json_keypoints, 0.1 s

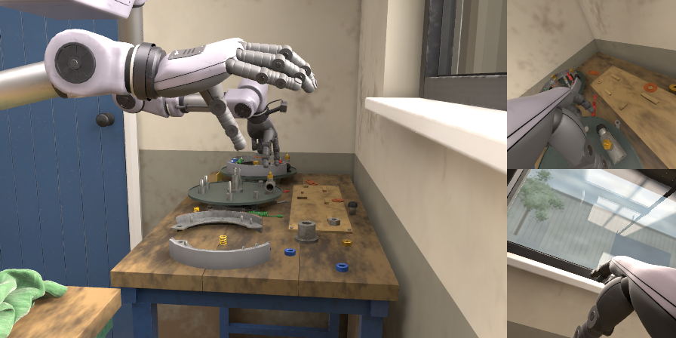R 381 -256 310, 70 26 -67, 71 -17 68, 96, tips 15 -12 123, 26 105 124, 5 106 125, -16 106 122, -40 102 103. L 326 471 117, 6 -13 -99, -15 -98 12, 56, tips 15 2 124, 25 -95 126, 5 -43 74, -11 -40 66, -27 -38 59. Base. Camera 423 -826 346, -11 98 -19, 99 11 0
{"right": {"points": [296.9, -287.2, 390.1, 339.6, -246.3, 270.6, 422.1, -266.0, 349.7], "thumb": [15.0, -12.1, 123.1], "index": [25.9, 105.4, 124.4], "middle": [5.0, 106.3, 125.3], "ring": [-16.1, 106.2, 121.7], "little": [-39.7, 102.0, 103.2]}, "left": {"points": [318.6, 487.3, 235.5, 320.8, 434.3, 121.4, 331.8, 508.6, 112.1], "thumb": [14.7, 1.7, 124.4], "index": [24.9, -94.7, 125.9], "middle": [5.0, -43.4, 73.8], "ring": [-11.3, -39.7, 65.8], "little": [-27.1, -37.8, 59.3]}, "base": [0.0, 0.0, 0.000]}

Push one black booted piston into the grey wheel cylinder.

{"right": {"points": [296.9, -287.1, 389.9, 339.4, -245.8, 270.5, 422.1, -265.5, 349.5]}, "left": {"points": [324.6, 467.3, 225.3, 328.8, 426.5, 106.4, 323.1, 502.1, 104.4], "thumb": [14.8, 1.7, 124.4], "index": [24.9, -94.9, 125.8], "middle": [5.0, -43.3, 73.2], "ring": [-11.5, -39.7, 65.9], "little": [-27.5, -38.5, 58.8]}}
